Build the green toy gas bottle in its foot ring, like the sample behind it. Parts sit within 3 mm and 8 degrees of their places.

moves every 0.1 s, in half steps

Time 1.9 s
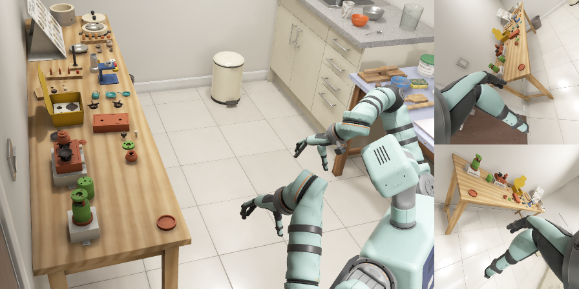C536 R586717531500600500420500560081t513490603i518589604m503590605e651683575 L543710457500600500580500440081t513510603i518411604m503410605e560711384

R504498501 L504496499
R504490499 L506490499
R507476498e513474491 L507476498e510476494
R509460496501500502500e522452485 L509460496501500502500e520454486
R509446496e522442485 L512446495e527438484
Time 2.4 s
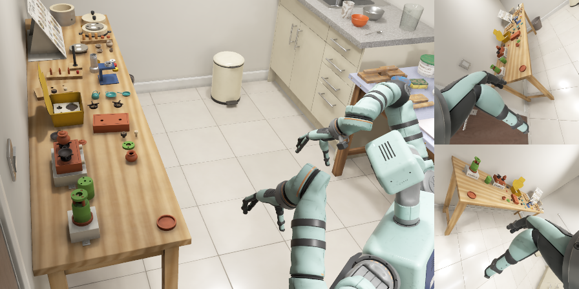C536 R587710531499600500420499560081t513490603i518589604m503590605e654678573 L543704457499600501580501440081t513510603i518411604m503410605e562706383

R507444498e518446486 L509444496e530432487
R504450501e514450487 L502450500e530432489
R499458504e511454490 L499456504e528436488
R499460504e511454490 L499460504e528436488
R501462502e510456492 L500460502e530438489
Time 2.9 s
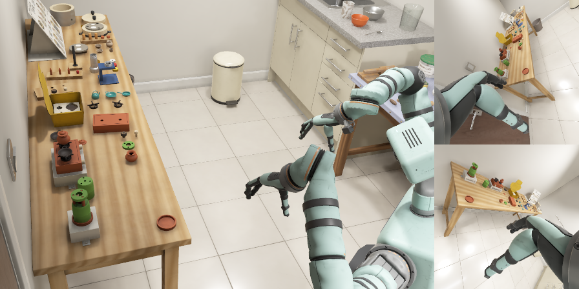C536 R587697530499600500420499560081t513490603i518589604m503590605e659663569 L543692457500600501580501440081t513510603i518411604m503410605e570688379

R501460502e508458492 L502460500e533434490
R501464502e508458492 L502462500500500500500e535432492
R501474502498500500500e505462495 L501472502e533434492
R499490504e500480500 L499488504500500500500e528454495
hold
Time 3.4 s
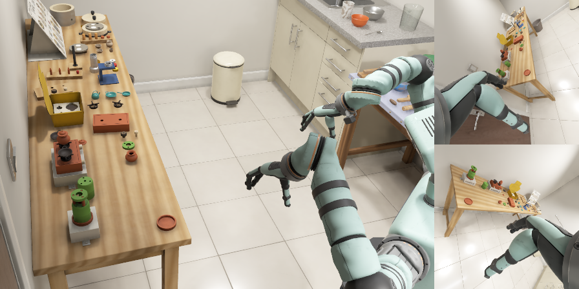C536 R587692531500600500420500560081t513490603i518589604m503590605e661653568 L543685457500600500580500440081t513510603i518411604m503410605e579671377

L500500502
hold
hold
hold
B504497504
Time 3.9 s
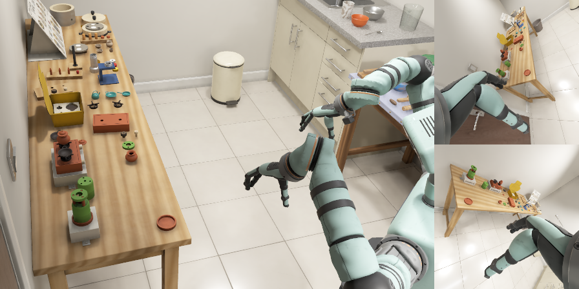C536 R586692531500600500420500560081t513490603i518589604m503590605e661653568 L543686457500600501580500440081t513510603i518411604m503410605e579671377

B511491511
B520485520
B528479528
B535473535
R498500510 B542468541
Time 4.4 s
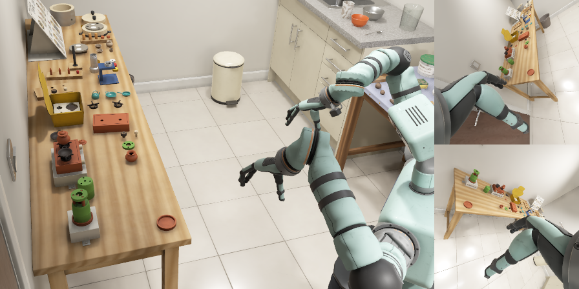C536 R575692540500600500414500552081t513490603i518589604m503590605e648653582 L539685462500600501586501448081t513510603i518411604m503410605e583670385

B547465546
B551463550
B553462552
B554461553
B553461552
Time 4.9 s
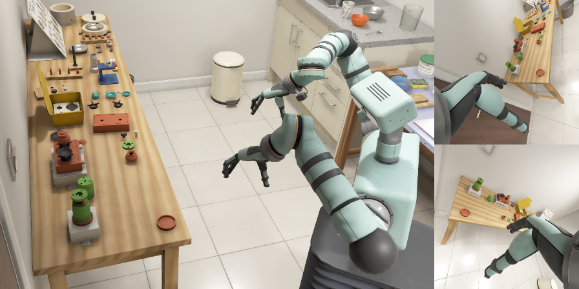C536 R550692555500600499406500534081t513490603i518589604m503590605e614653609 L529686472500600500594500466081t513510603i518411604m503410605e588671404

B551463549
B547465546
B542469541
B535474535
B528479528
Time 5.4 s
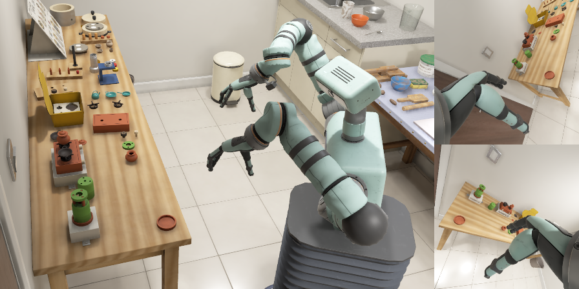C536 R527692564500600499402500519081t513490603i518589604m503590605e581653628 L521685479500600500598500481081t513510603i518411604m503410605e589671420

B520485520
B511491511
B505496505
B506495507
B514489514
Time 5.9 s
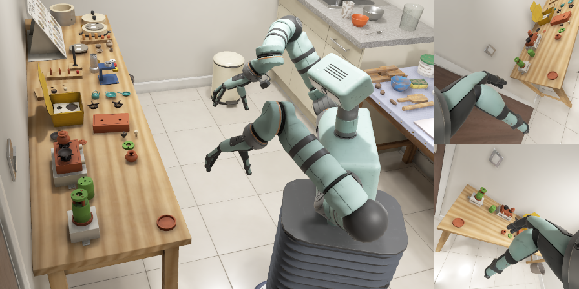C536 R523691563500600500401500515081t513490603i518589604m503590605e572653632 L520685478499600501599501485081t513510603i518411604m503410605e589671425

B523482523
B531476531
B538471538
B544467544
B548464549
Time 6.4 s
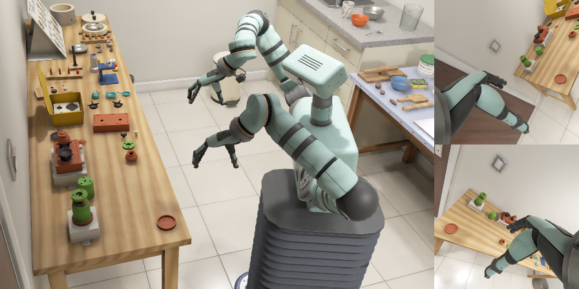C536 R502692569500600499400500501081t513490603i518589604m503590605e544653641 L511685483500600500600500499081t513510603i518411604m503410605e588671438

B551462552
B553461553
B553461553
B552462552
B549464549
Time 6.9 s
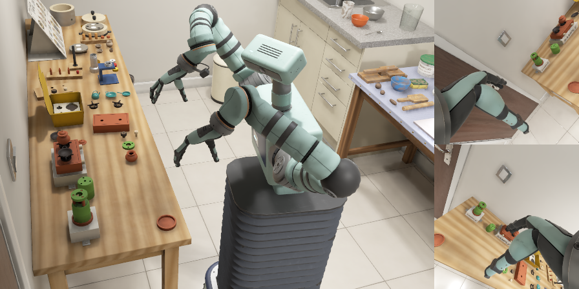C536 R472692568500600499402500481081t513490603i518589604m503590605e500653647 L498685486500600500598500519081t513510603i518411604m503410605e583671457

B544467544
B538471539
B532476532
B524482524
B515488516
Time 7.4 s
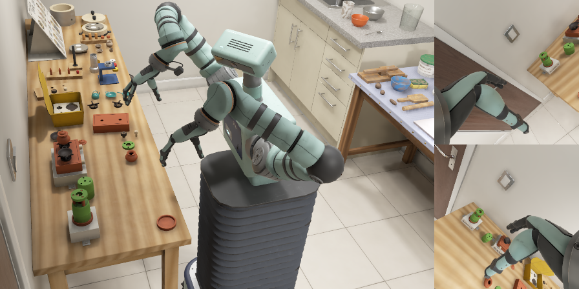C536 R454692565501600499405500469081t513490603i518589604m503590605e470653647 L490685487500600500595500531081t513510603i518411604m503410605e578671470

B507495508
hold
hold
hold
hold
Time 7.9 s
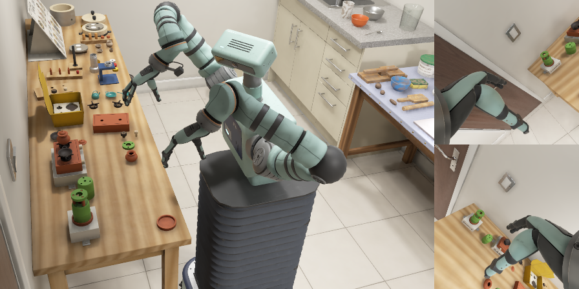C536 R455691563500600500405500468081t513490603i518589604m503590605e467653646 L491685486499600500595501532081t513510603i518411604m503410605e577671471

hold
hold
hold
hold
hold
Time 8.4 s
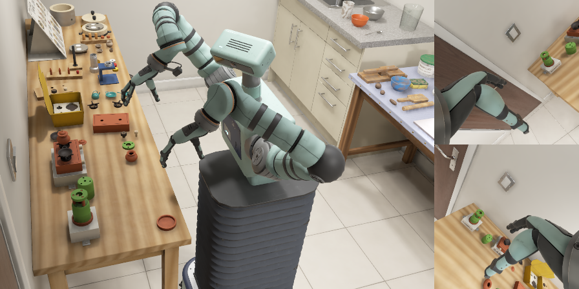C536 R454692564500600500405500468081t513490603i518589604m503590605e467653646 L491685486499600500595500532081t513510603i518411604m503410605e577671471

hold
R501500502
R506504501498500493500
R513510497495500486500
R521514491493502480500e493506496
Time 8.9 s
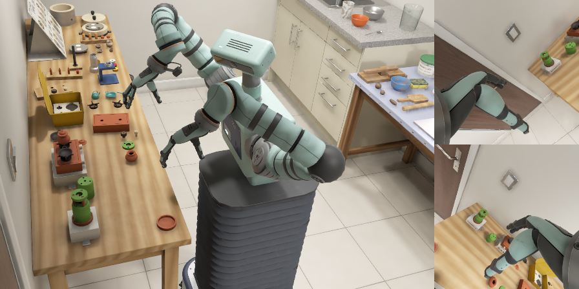C536 R456694563507600497405506468081t513490603i518589604m503590605e465654646 L490685486499600500595500532081t513510603i518411604m503410605e577671471

R532520487490504473500e493508496
R541524483488504464500e485514494
R548526481486506455500e481520493
R557524479484510447500e479522493
R566520475484514438500e475526492
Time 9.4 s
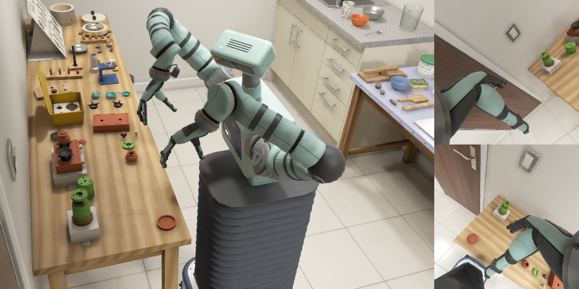C536 R470700556545588484413540472081t513490603i518589604m503590605e462658645 L490685486499600500595500532081t513510603i518411604m503410605e577671471

R573508472484518430500e473530491
R575496471487522421500e470536495
R574484469488528413500e471538493
R570466466492534405500e471540493
R560450465497540396500e468548496
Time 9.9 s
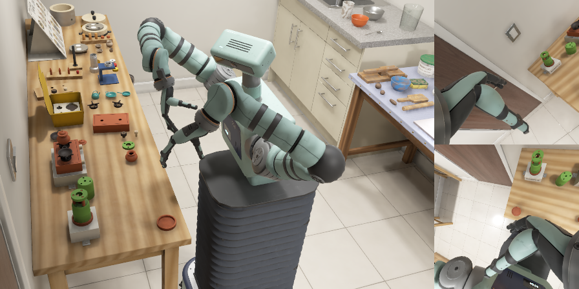C536 R491695546586529459462591483081t513490603i518589604m503590605e455667642 L490685486499600500595500532081t513510603i518411604m503410605e577671471

R542436465503542387500e468552496
R517426463511544381500e468556496
R491420461520546375500e470558497
R464424462528544371500e471562499
R437436462535540364500e474564498
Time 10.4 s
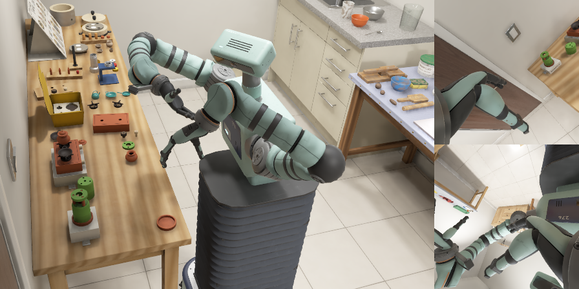C536 R490675535555459427555583495081t513490603i518589604m503590605e447680641 L490685486499600500595500532081t513510603i518411604m503410605e577671471

R411452462540538362500
R386474460542540362500
R366504459543542366500
R349536461545548375500
R347568469549554391500
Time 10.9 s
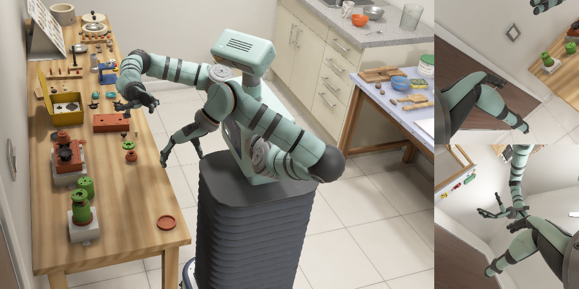C536 R451675521464488407591471469081t513490603i518589604m503590605e442697641 L490685486499600500595500532081t513510603i518411604m503410605e577671471

R360590482552556412500e493542494
R379600499554552431500e494540490
R397606516557546442500e496538491
R412600532556540448500e497534487
R425592545553534453500e498532489
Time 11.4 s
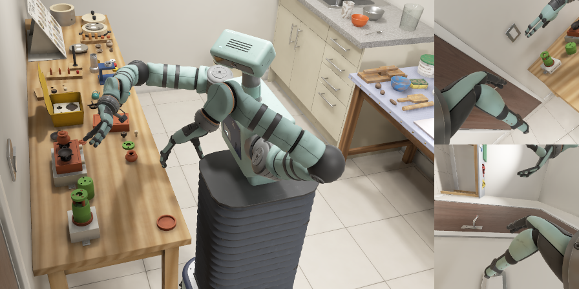C536 R420705524444559442542460419081t513490603i518589604m503590605e441707638 L490685486499600500595500532081t513510603i518411604m503410605e577671471

R435584556550528455500e499532487
R444574562544524455500e499532485
R451566566539520458500e501534488
R461560567534514461500e501532488
R470554565530510462500e503530488
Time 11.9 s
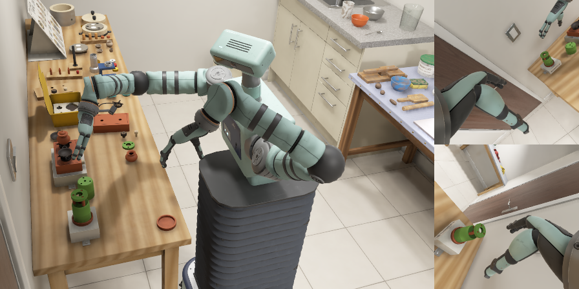C536 R407726542468593479515483403081t513490603i518589604m503590605e441716636 L490685486499600500595500532081t513510603i518411604m503410605e577671471

R477550562525508465500e503528488
R481544559522504468500e504526491
R489540553519502474500e502522490
R493534544516500477500e504520493
R497526536511500482500e502516492
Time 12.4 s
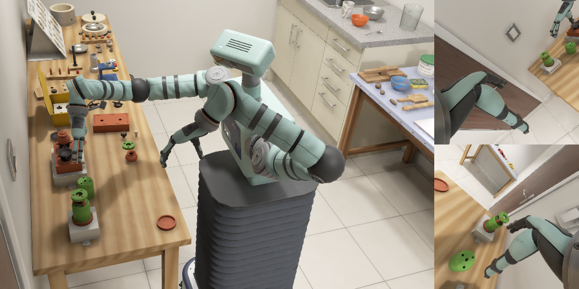C536 R404738556494600497510497401081t513490603i518589604m503590605e442723634 L490685486499600500595500532081t513510603i518411604m503410605e577671471

R499518529508500485500e501512494
R499510520506500491500e501506494
R501506513503498497500
hold
R501498502500500500500
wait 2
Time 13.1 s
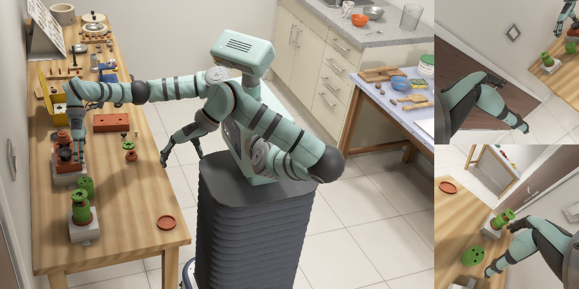C536 R404741560500600500510500401081t513490603i518589604m503590605e442725634 L490685486499600500595500532081t513510603i518411604m503410605e577671471

hold
hold
R503494505
R505494505
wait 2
R501496502
hold
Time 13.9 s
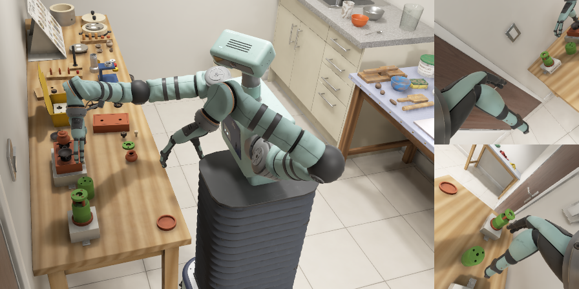C536 R404741560500600500510500401081t513490603i518589604m503590605e442725634 L490685486499600500595500532081t513510603i518411604m503410605e577671471

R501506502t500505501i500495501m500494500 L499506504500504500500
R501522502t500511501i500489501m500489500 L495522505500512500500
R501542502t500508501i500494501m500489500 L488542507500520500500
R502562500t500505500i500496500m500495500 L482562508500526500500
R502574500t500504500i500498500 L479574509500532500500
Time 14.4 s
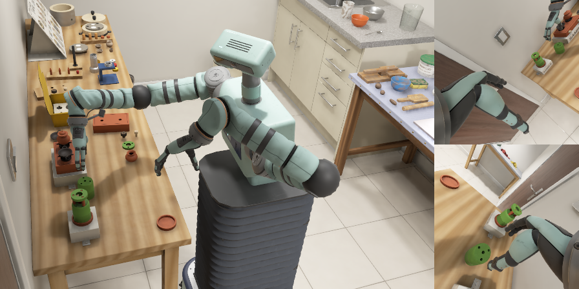C536 R404752560500600500510500401067t513499605i518580606m503579605e443731635 L487697487500600500599500515081t513510603i518411604m503410605e575678465

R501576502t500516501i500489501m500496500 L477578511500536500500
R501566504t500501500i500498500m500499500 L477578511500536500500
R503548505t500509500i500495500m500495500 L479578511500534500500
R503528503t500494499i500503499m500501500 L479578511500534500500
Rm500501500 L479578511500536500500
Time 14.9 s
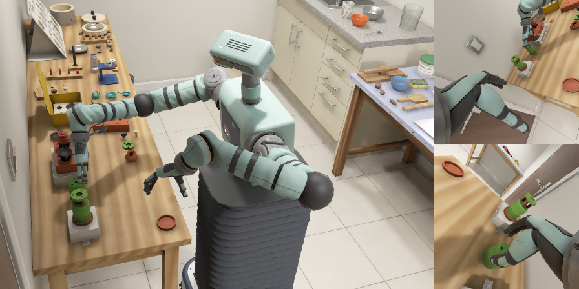C536 R404766560500600500510500401057t513506605i518575606m504576605e446740636 L479719489500600500598500482081t513510603i518411604m503410605e572684461

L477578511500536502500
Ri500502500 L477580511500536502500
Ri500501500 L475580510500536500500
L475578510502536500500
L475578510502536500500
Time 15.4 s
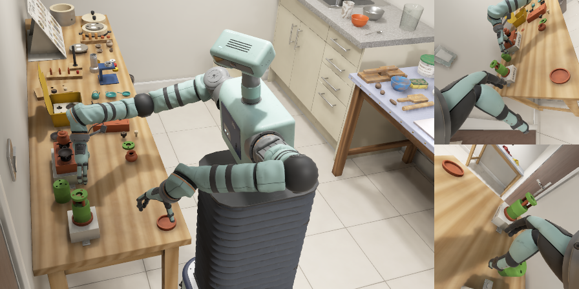C536 R404766560500600500510500401063t513502604i518577605m503577605e446740636 L472742492500600500586500449081t513510603i518411604m503410605e561675466

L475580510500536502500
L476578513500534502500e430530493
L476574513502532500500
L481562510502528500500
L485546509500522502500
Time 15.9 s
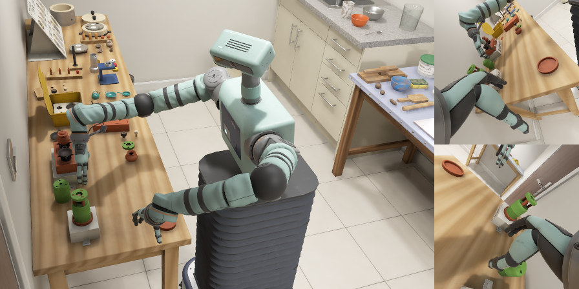C536 R404766560500600500510500401063t513502604i518577605m503577605e446740636 L466762493500600500568500426081t513510603i518411604m503410605e544682464

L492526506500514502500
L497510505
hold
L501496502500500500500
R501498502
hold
